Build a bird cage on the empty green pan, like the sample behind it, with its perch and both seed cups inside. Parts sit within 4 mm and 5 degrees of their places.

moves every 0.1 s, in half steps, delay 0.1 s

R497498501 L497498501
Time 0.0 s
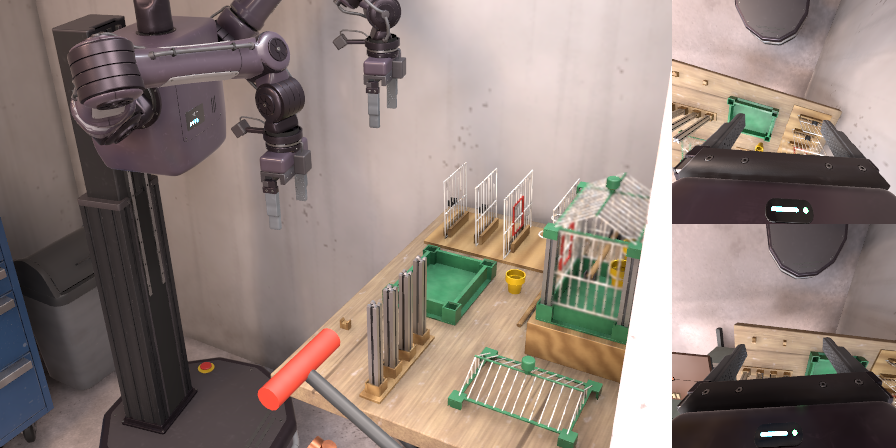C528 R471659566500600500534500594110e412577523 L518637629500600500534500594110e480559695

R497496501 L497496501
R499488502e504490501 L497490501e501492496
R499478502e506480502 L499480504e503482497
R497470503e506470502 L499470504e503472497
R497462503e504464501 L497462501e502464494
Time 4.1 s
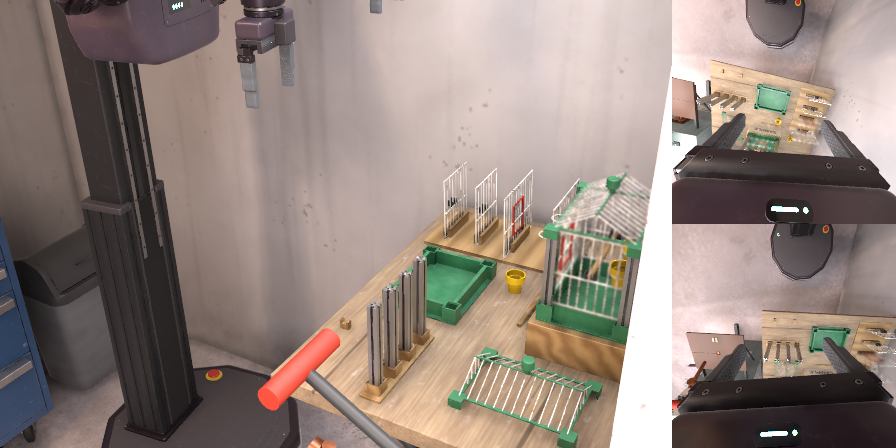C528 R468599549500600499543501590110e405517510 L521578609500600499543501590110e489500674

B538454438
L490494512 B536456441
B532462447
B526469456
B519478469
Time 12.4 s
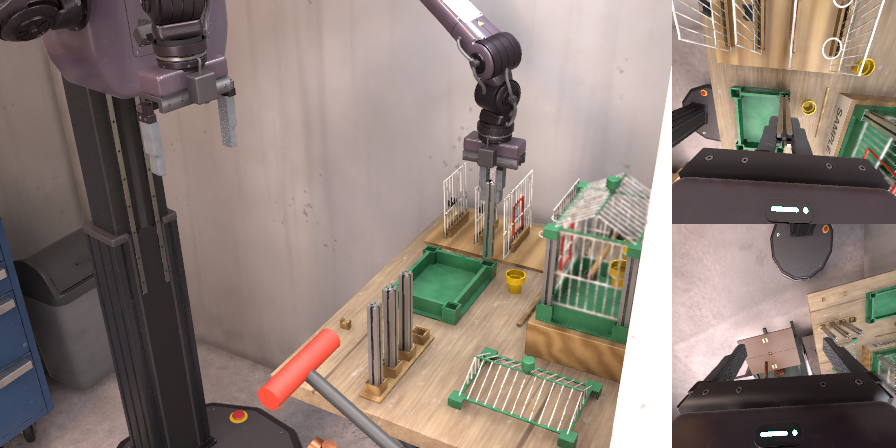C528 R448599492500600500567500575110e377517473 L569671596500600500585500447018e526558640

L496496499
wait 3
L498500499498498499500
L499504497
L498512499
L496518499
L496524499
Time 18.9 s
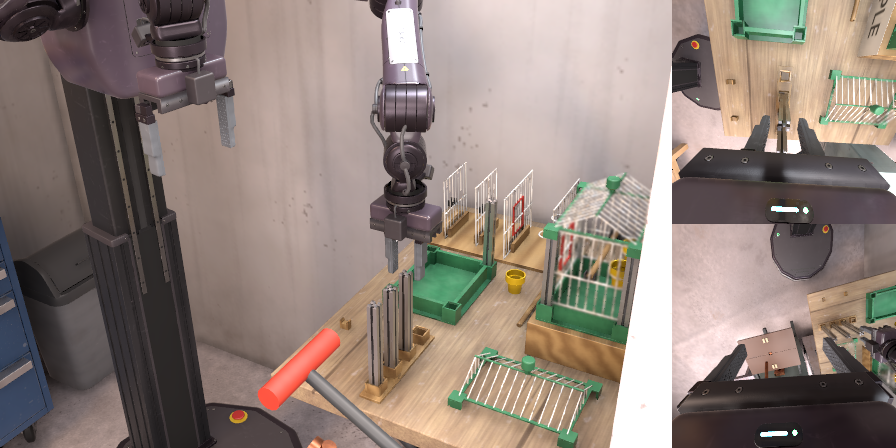C528 R447599492500600500567500575110e377517473 L522673531501600500584499446040e521566595

L499532502
L499520504
L499510504
hold
hold
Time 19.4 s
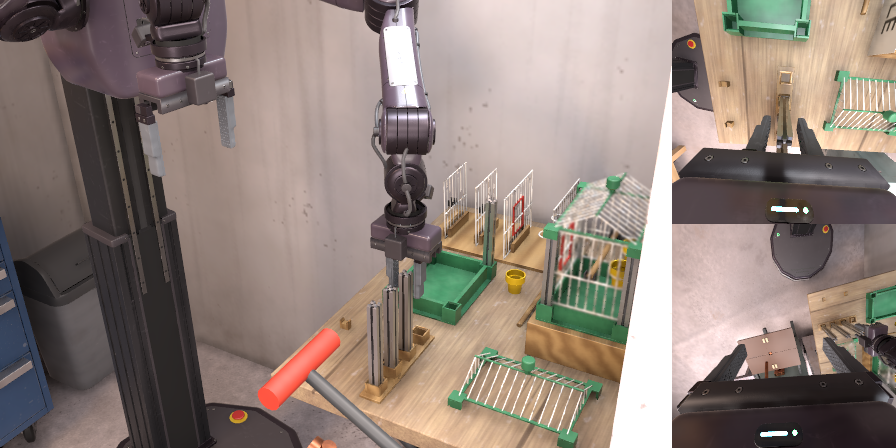C528 R447599492500600500567500575110e377517473 L522682531501600500584499446030e519571593

hold
hold
L497476501
L499452504
L509438513e516462517
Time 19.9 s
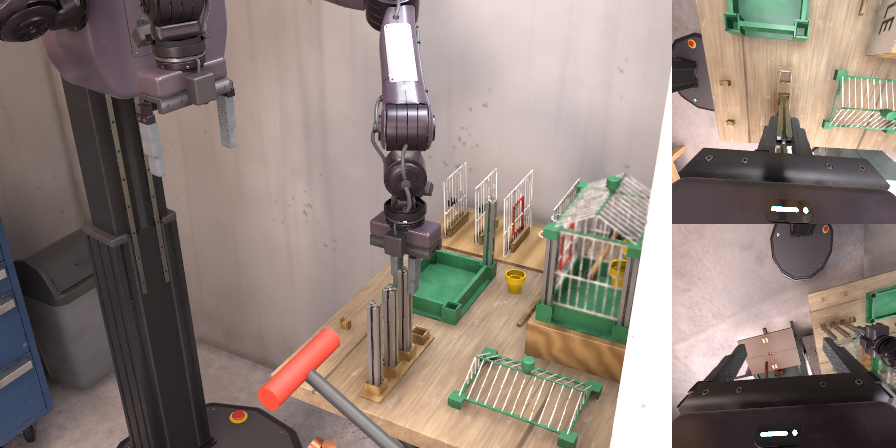C528 R447600491500600500567500575110e377517473 L522678530501600500584499446018e520570594

L519438527e518460529
L544458553e521470546
L566482577e522482559
L573500583499498502500e517490560
L566504577
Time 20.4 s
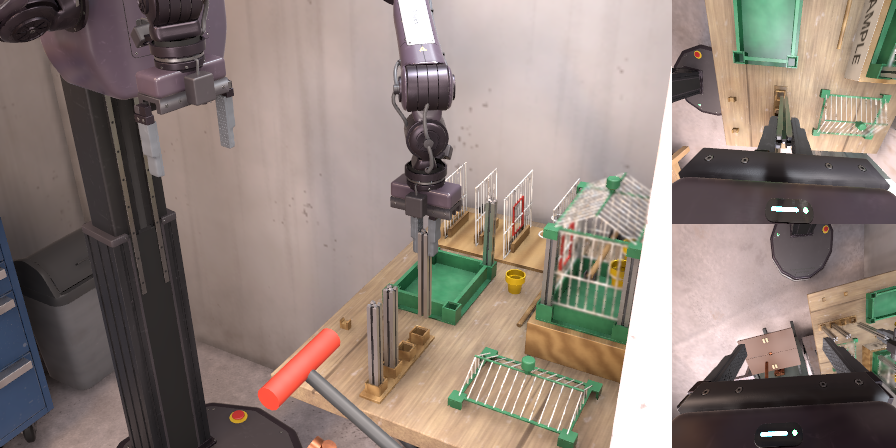C528 R447599492500600500567500575110e376517473 L533668543501600500584499446018e526561606

L553504565
L540502548
L524506530
L513512519
L505508510
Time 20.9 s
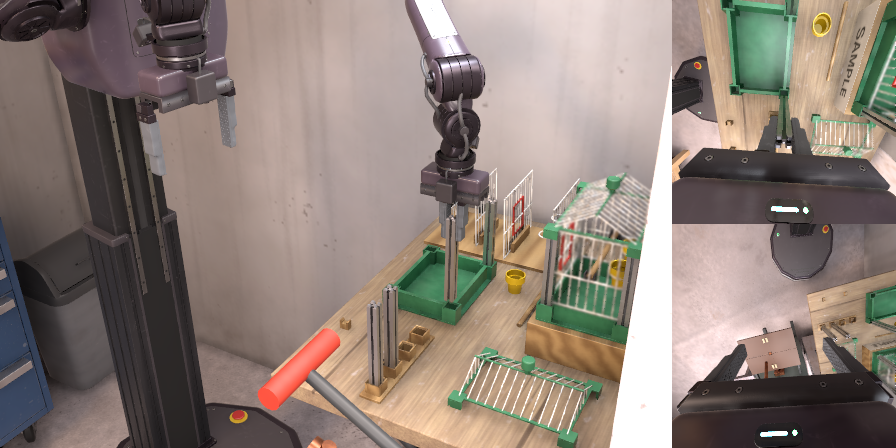C528 R448599492500600500567500575110e377517473 L545670557500600499585500447018e528560618

hold
hold
hold
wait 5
L496498499
hold
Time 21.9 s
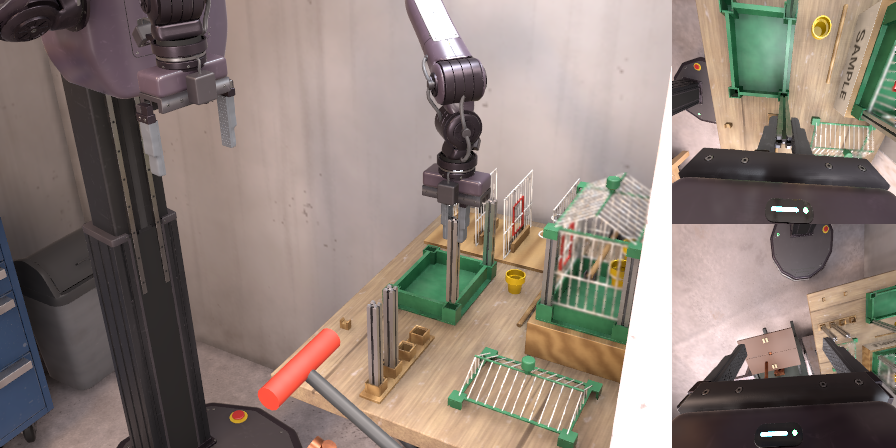C528 R448599492500600500567500575110e377517473 L546671558500600499585500447018e528561618

hold
L497498501
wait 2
L499502504502500501500
L498506506
L499514504
L499520502501500498500
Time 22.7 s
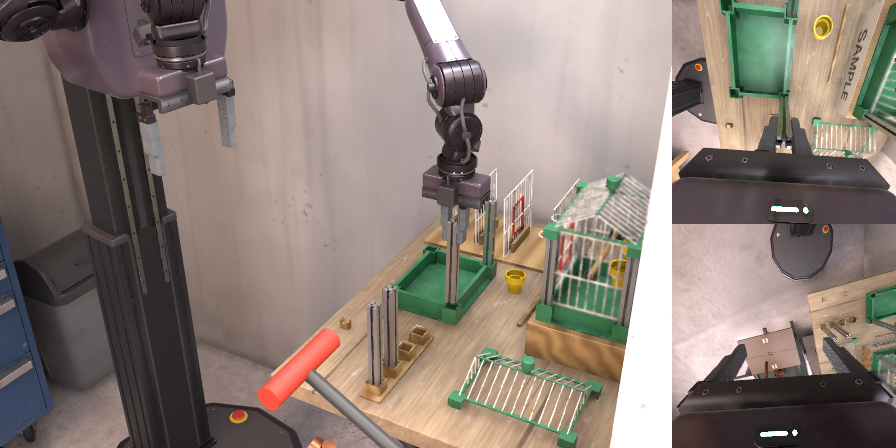C528 R447599492500600500567500575110e377517473 L546672558500600500585501447018e527561617

L497526501
L497528501
L497526501
L497524503
L497516501
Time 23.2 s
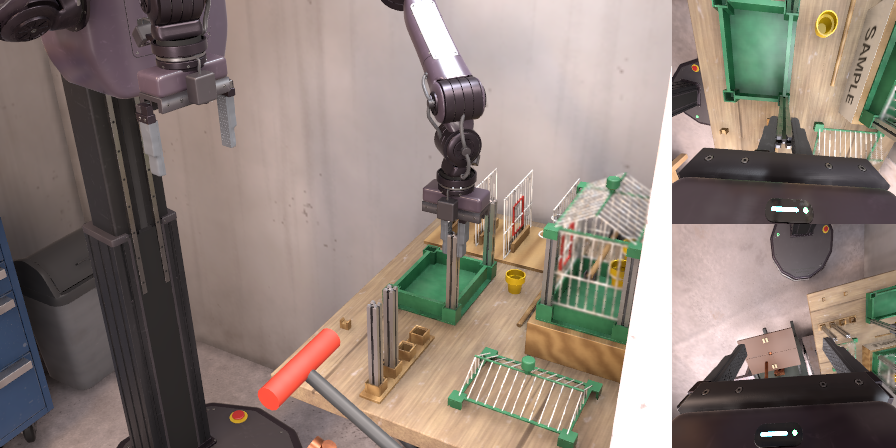C528 R447599492500600500567500575110e377517473 L546679558500600501585500447018e527565615

L497508501
hold
hold
hold
L499500502500500500516
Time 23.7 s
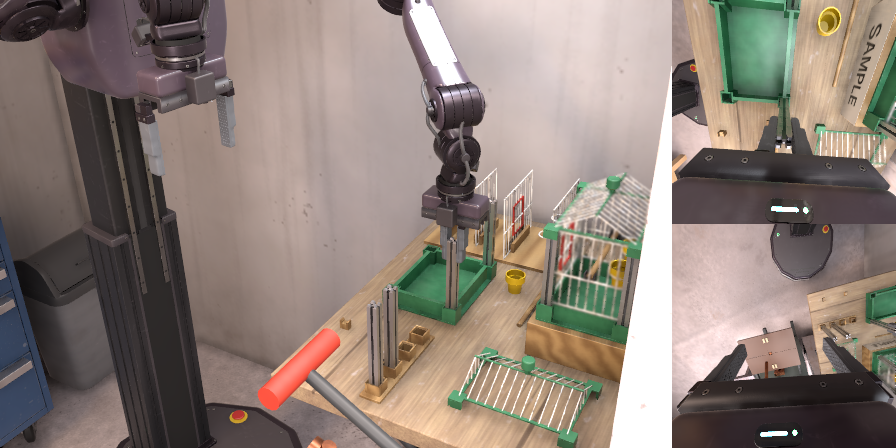C528 R447599492500600500567500575110e377517473 L546682558500600501585500447018e526567614

L499498502
hold
hold
hold
hold
hold
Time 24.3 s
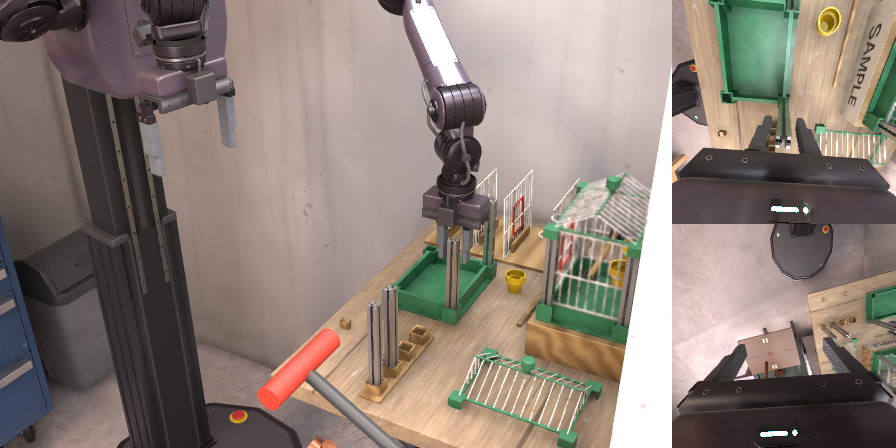C528 R448599492500600500567500575110e377517473 L546682558500600501585500447034e526567614

hold
L497498501
hold
hold
hold
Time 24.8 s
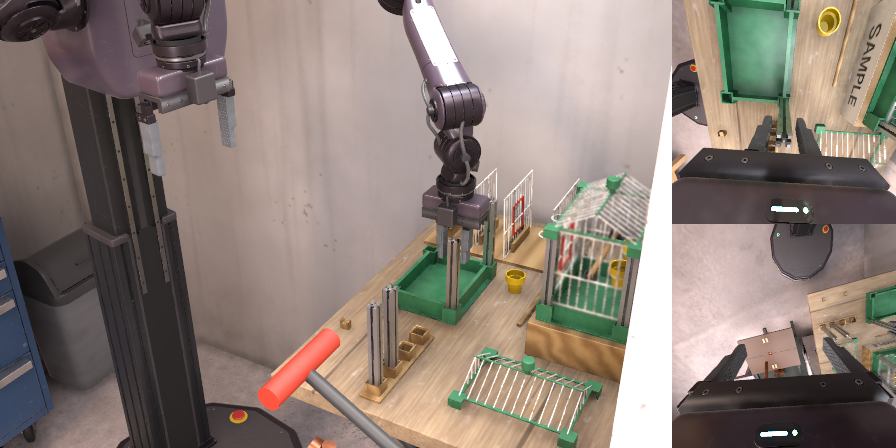C528 R447599492500600500567500575110e377517473 L546682558500600501585500447034e526567614

hold
hold
hold
hold
hold
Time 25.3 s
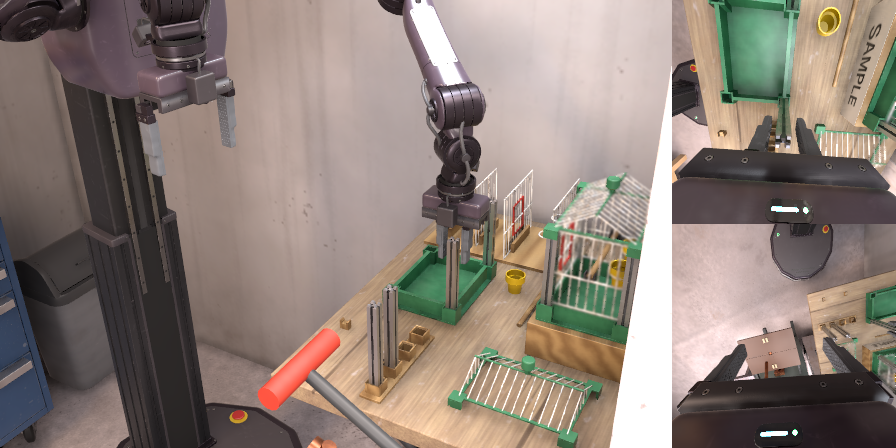C528 R447599492500600500567500575110e377517473 L546682558500600501585500447034e526567614

hold
hold
hold
hold
hold
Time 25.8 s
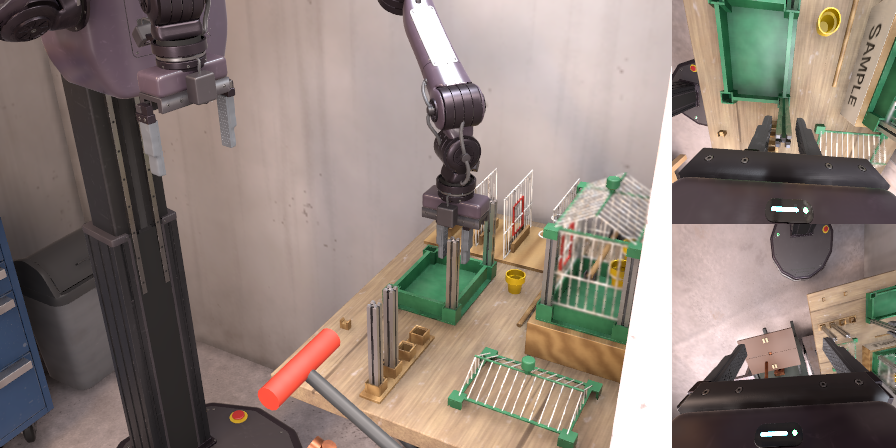C528 R447599492500600500567500575110e377517473 L546682558500600501585500447034e526567614

hold
hold
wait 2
L497476501
L496452501500500500506
L492432493e506464506
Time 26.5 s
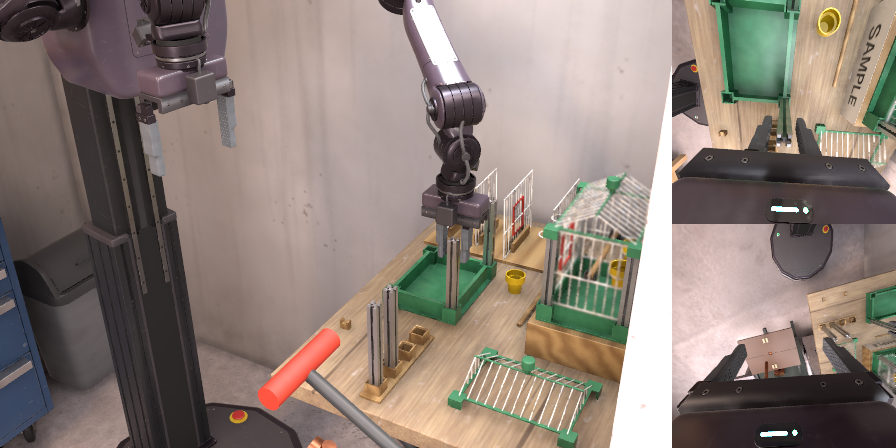C528 R448599492500600500567500575110e377517473 L546680558500600501585500447034e527566615

L483426480e504460493
L459450450
L435480419
L418494406
L415492403500502500500
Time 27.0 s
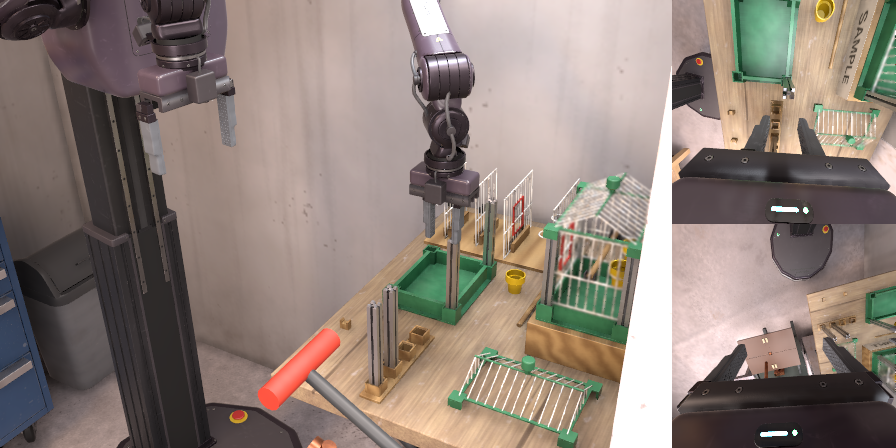C528 R447599492500600500567500575110e377517473 L538666547500600501585500447040e527559610

L420492415
L433492427e470504428
L447496442497498501500
L460500452
L474508469
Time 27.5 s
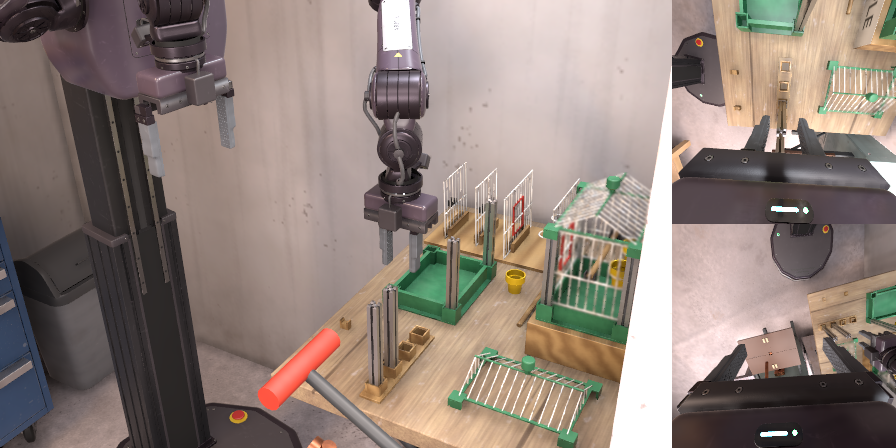C528 R447600491500600500567500574110e376517473 L518665524500600500584500446040e520562591

L484512483
L492510493
hold
hold
hold
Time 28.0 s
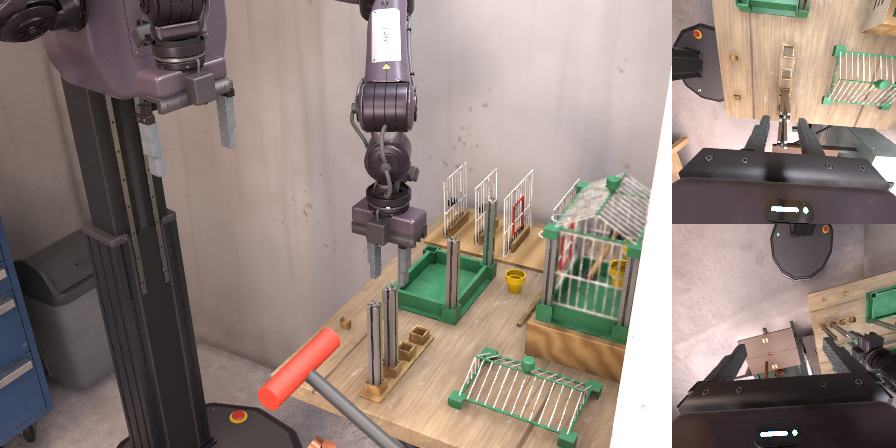C528 R447600491500600500567500575110e377517473 L514667518500600500585500447040e517564585

hold
hold
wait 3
L500498506
hold
L501498504
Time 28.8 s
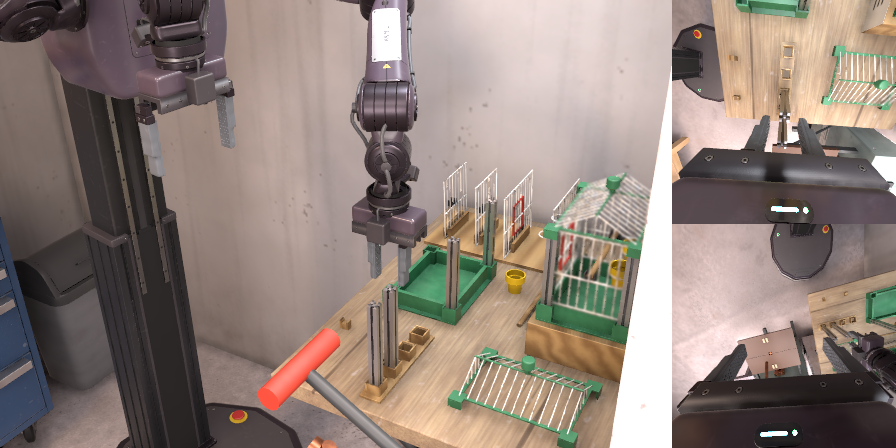C528 R447600491500600500567500575110e377517473 L514667519500600500585500447040e517564585

hold
hold
L499508502
L499520502501500498500
L499532502
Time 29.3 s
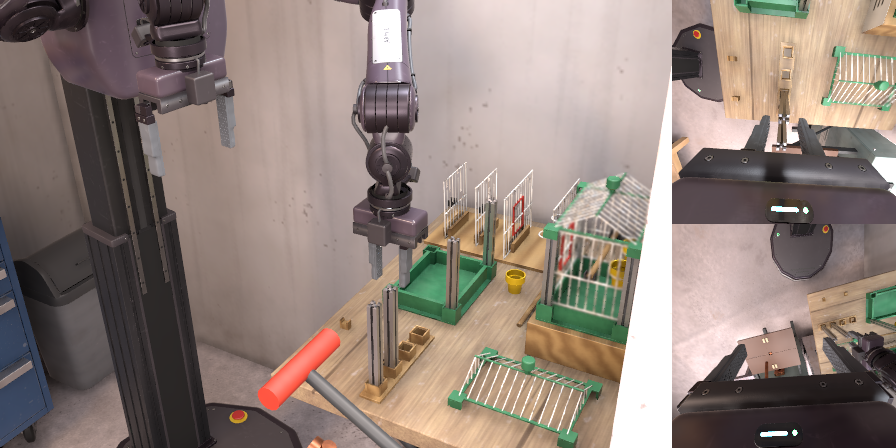C528 R447599492500600500567500575110e377517473 L514668519500600500585500447040e517565585

L499538502
L499542504
L499542504500500500460
L499532504
L499520504
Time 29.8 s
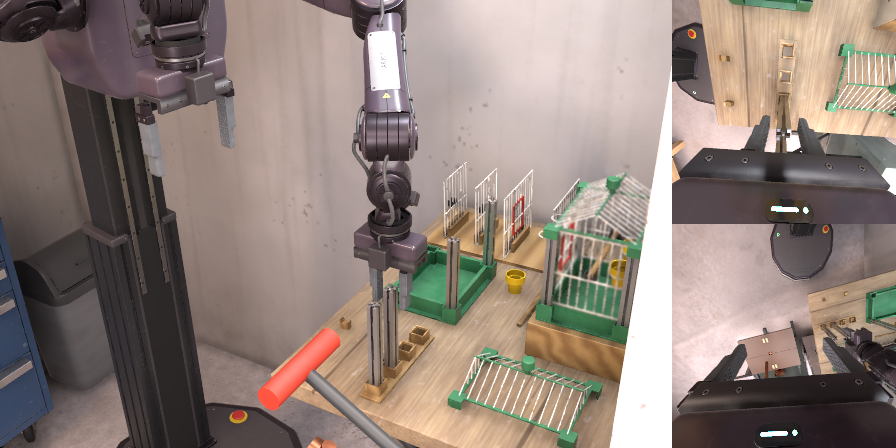C528 R447599491500600500567500575110e377517473 L515680519500600501585500447040e513571583

L499508504
L499502504
hold
hold
hold
L499480502
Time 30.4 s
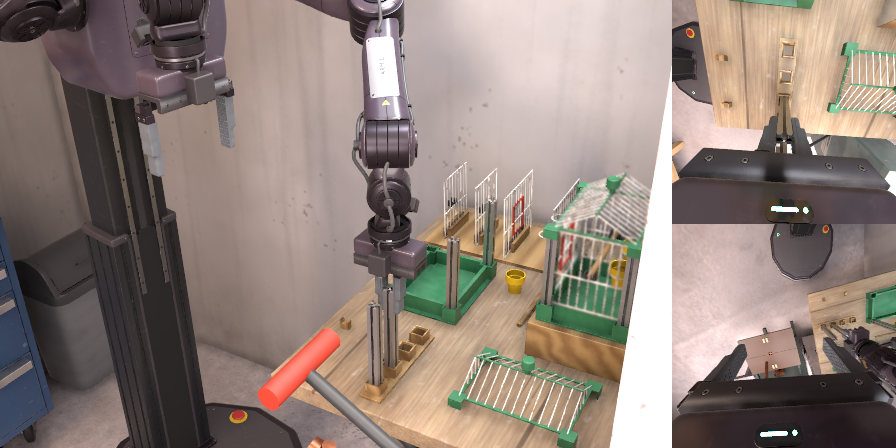C528 R447599492500600500567500575110e377517473 L514682519500600501585500447018e512573582

L499460504
L498440512e519462512
L501434525
L503456559
L503484593
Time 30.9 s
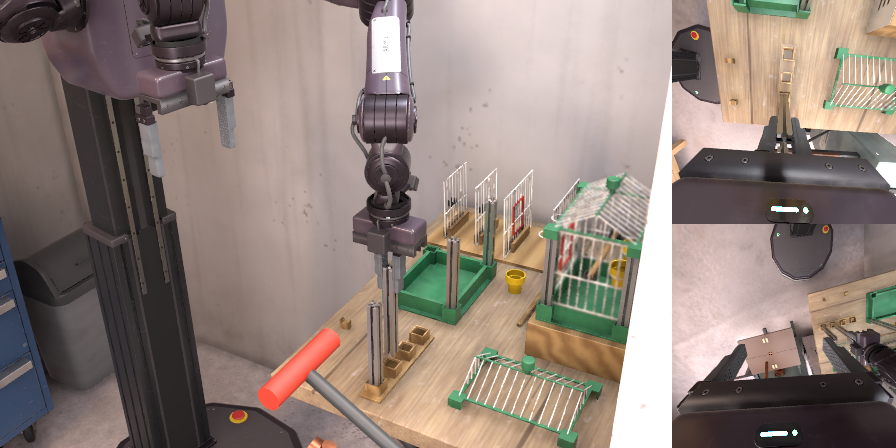C528 R447600491500600500567500575110e376517473 L515670521501600500585500447018e517565586

L506496615
L509496620
L508498617e523488601
L505498612e515484595
L503498599e507488586
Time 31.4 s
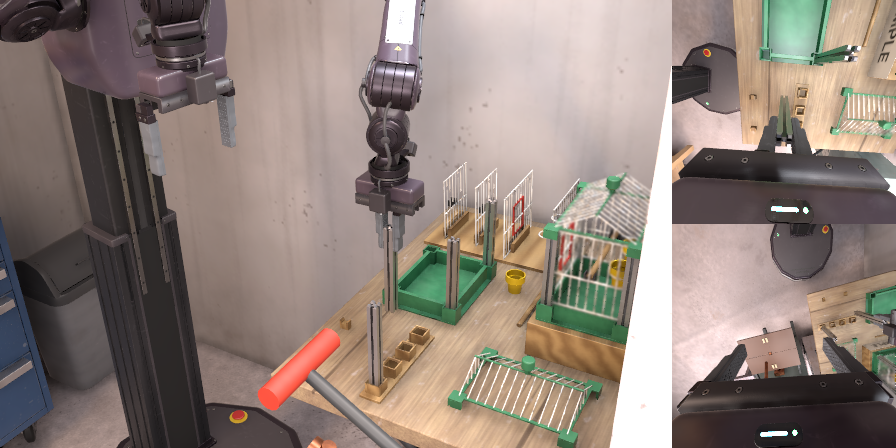C528 R448599492500600500567500575110e376517473 L516668550500600500585500447018e527562614

L503500585e500494573
L505502571e498494562
L504506554e497496545
L504510535e497502524
L499512523e498504512
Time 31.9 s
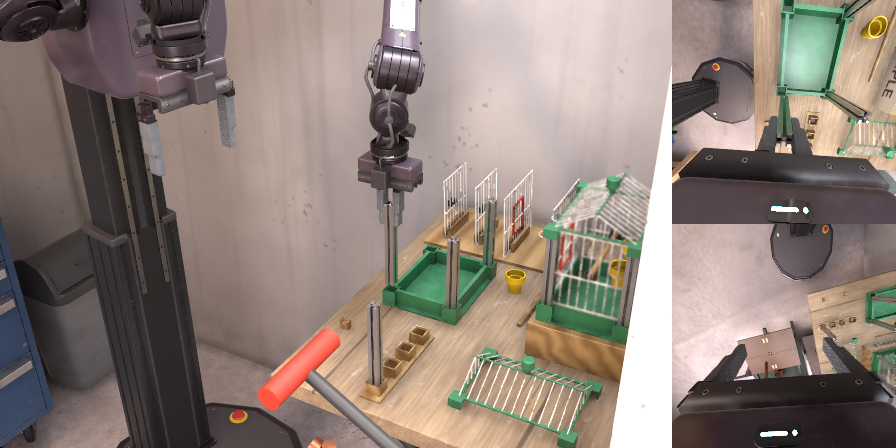C528 R447599492500600500567500575110e377517473 L518669572500600500585500447018e527559634

L499508510e499504502
Le501502498
hold
L497498501
hold
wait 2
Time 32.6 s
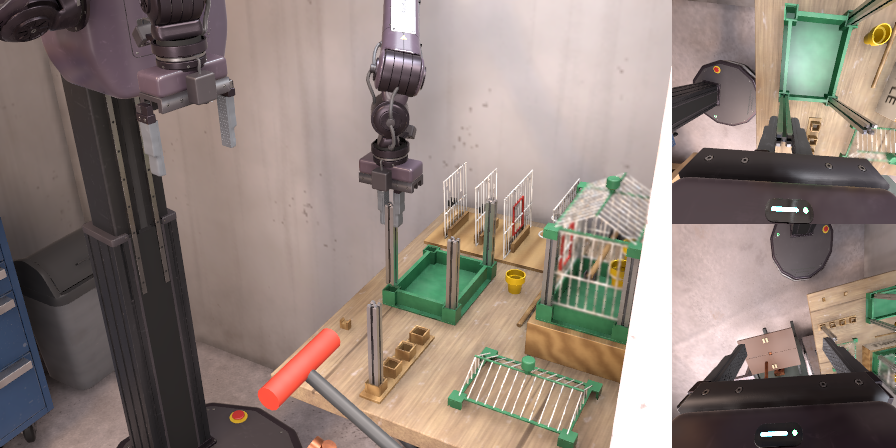C528 R447599492500600500567500575110e377517473 L518671575500600500585500447018e527560636

hold
hold
L496498499
hold
L498498499
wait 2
L497500501
L497504501500498500500
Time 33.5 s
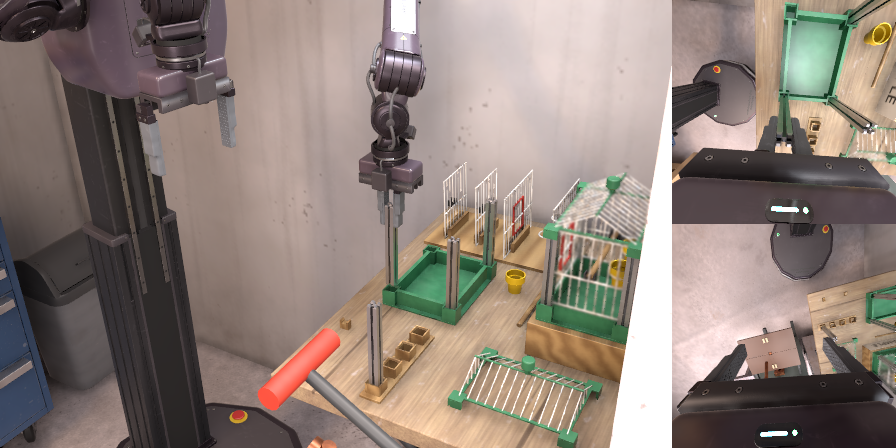C528 R448599492500600500567500575110e377517473 L518671575500600501585500447018e527560636

L497514501
L497522501
L499526502
L500528500
L497526501
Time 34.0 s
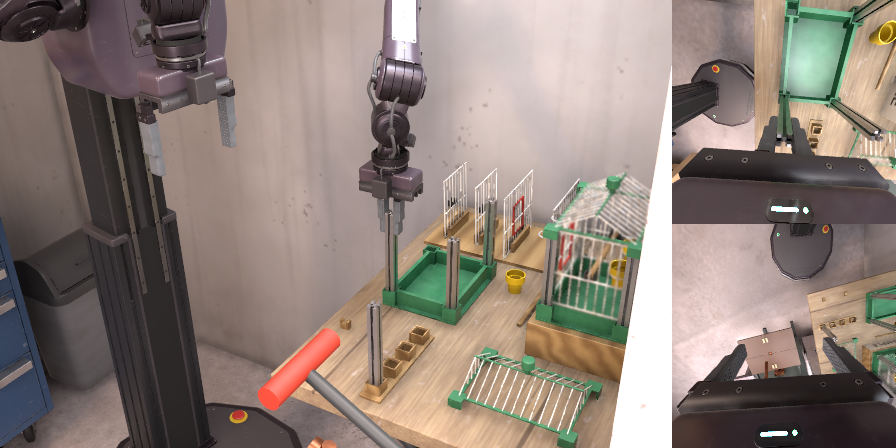C528 R447599492500600500567500575110e377517473 L518675575500600501585500447018e527563634

L497522501
L497516501
L497508501
hold
hold
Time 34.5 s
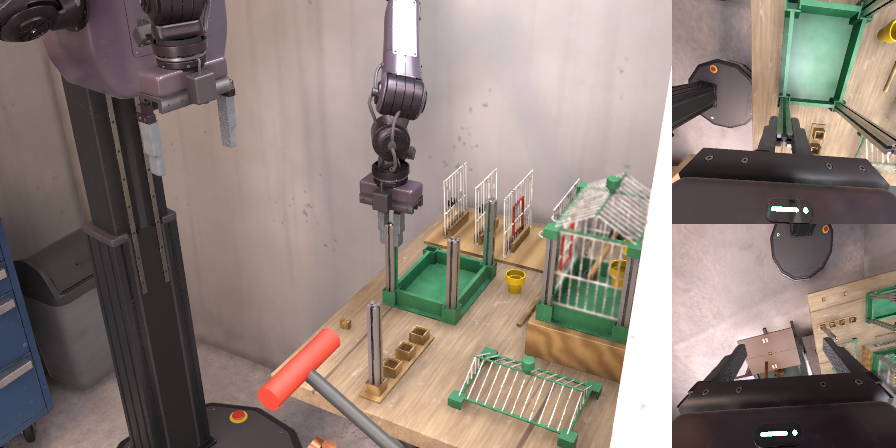C528 R447599492500600500567500575110e377517473 L518682575500600501585500447018e527566632

L497498501500500500516
hold
L500496500
hold
L497498501
hold
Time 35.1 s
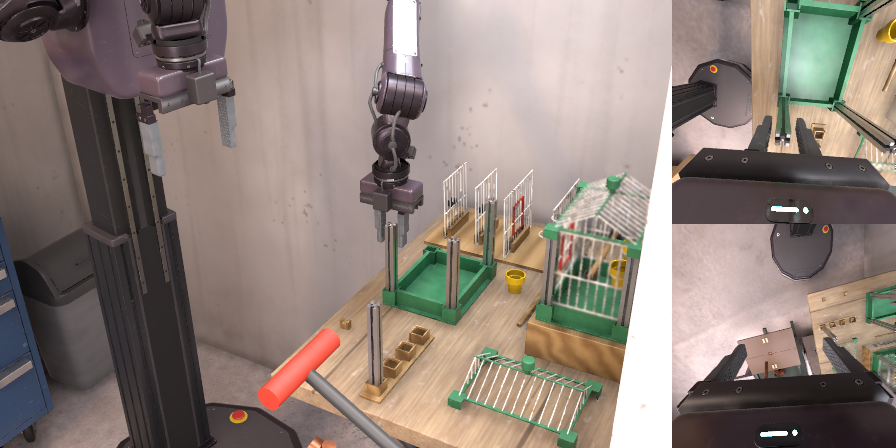C528 R448599492500600500567500575110e377517473 L518681575500600501585500447034e527565632

hold
hold
hold
hold
hold
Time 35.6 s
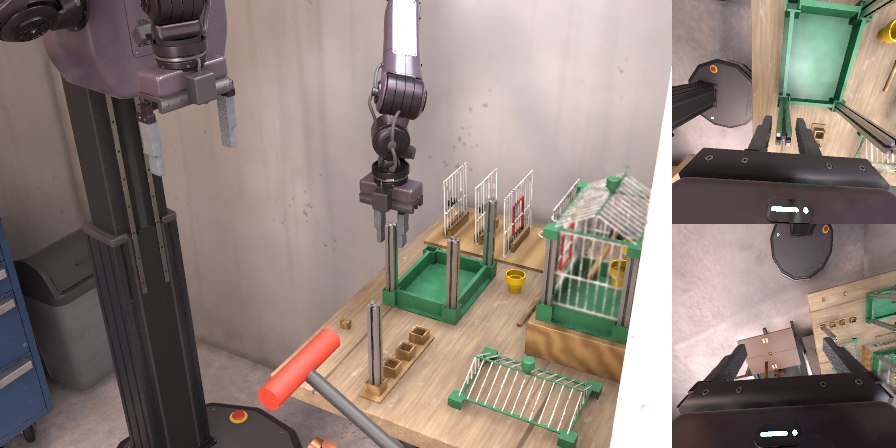C528 R447599492500600500567500575110e377517473 L518681575500600501585500447034e527565632

L497480501e503486499
L498460499500500500506
L497438495
L495426484
L490444451
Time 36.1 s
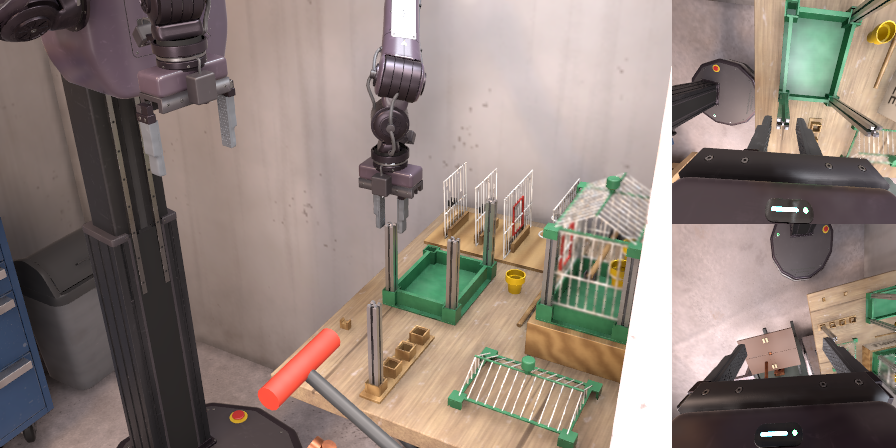C528 R448599492500600500567500575110e377517473 L518671574500600500585500447040e527561634

L482472415
L479492393e502504392
L477500384500500500500e492508383
L480496383e483510386
L479492385e473510389
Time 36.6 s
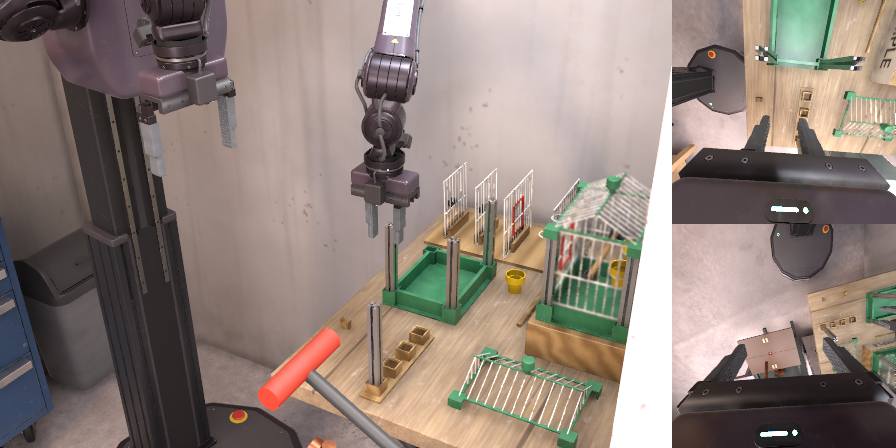C528 R448600491500600500567500574110e377517473 L514666548500600501585500447040e527560614

L480490389e465508395
L480494394498502499500
L483496405
L485496418
L488500436
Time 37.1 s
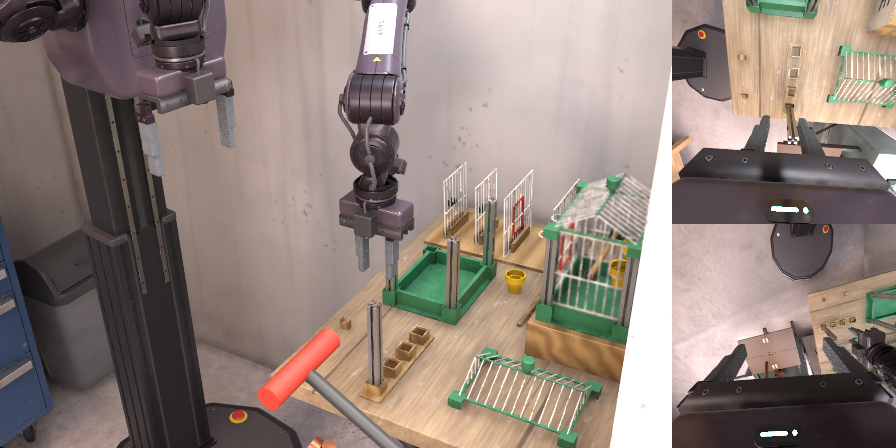C528 R447599491500600500567500575110e377517473 L509664518500600500585500447040e518563586

L489504453
L494510471
L496514484
L499508496
L499502502
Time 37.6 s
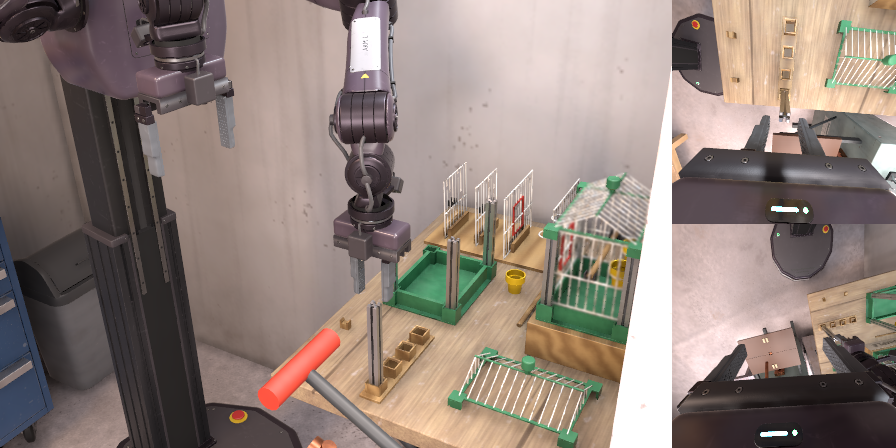C528 R447599491500600500567500575110e377517473 L507667507500600500585500447040e509566575

hold
hold
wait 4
L501498504
L502498507
hold
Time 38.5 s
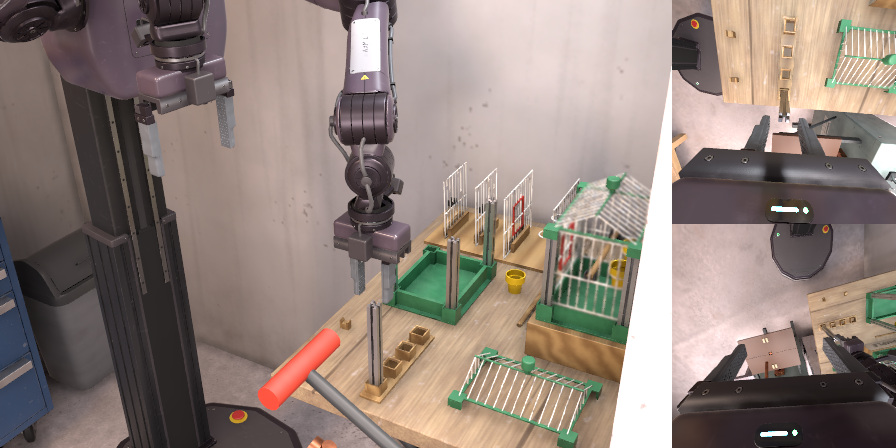C528 R447600491500600500567500574110e376517473 L507667507500600500585500447040e508566575

hold
hold
L501508504
L501518504
L498528506
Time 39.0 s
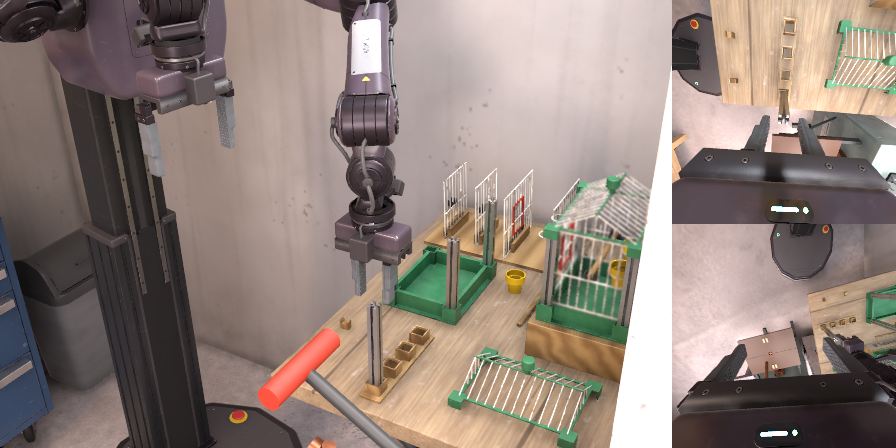C528 R447599491500600500567500575110e376517473 L507669508500600500585500447040e509566575

L499536504
L499544504
L501542504498500499460
L499532504
L499518504
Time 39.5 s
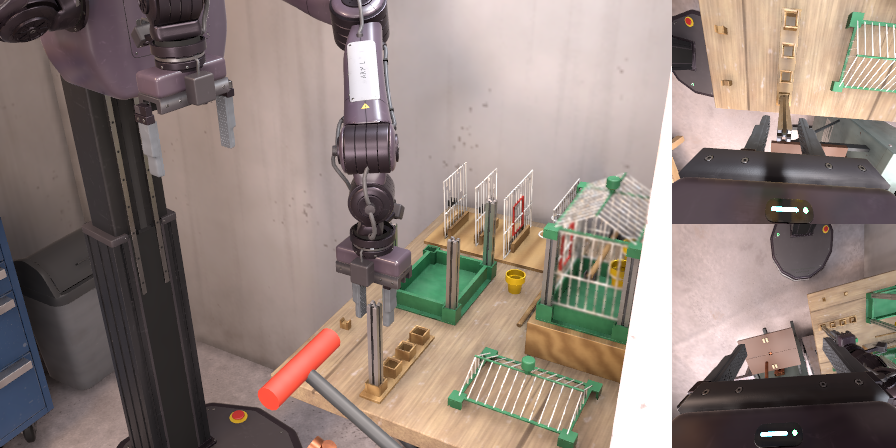C528 R447600491500600500567500575110e376517473 L507679508500600500585500447040e505573573

L499508504
hold
hold
hold
hold
L499476504
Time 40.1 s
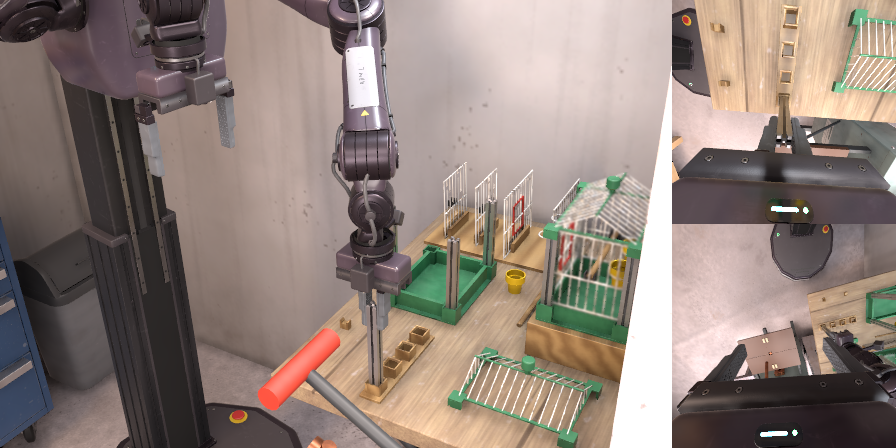C528 R447599491500600500567500575110e377517473 L507681508500600499585499447018e504574573

L500454506
L507436519e529458513
L511432539
L525454575
L538484608501500503500
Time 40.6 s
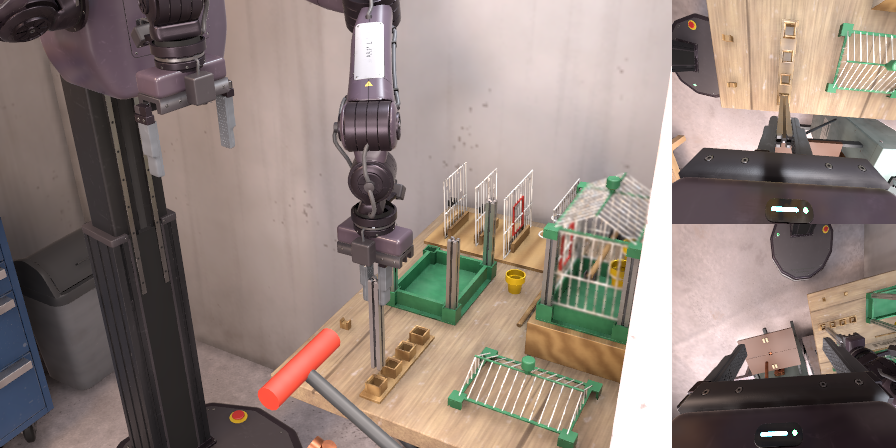C528 R447600491500600500567500575110e377517473 L509669511501600499585499447018e512566578

L546500623
L547502625e545488606
L543498624e535484605
L541492624e525482608
L541488624e516476612
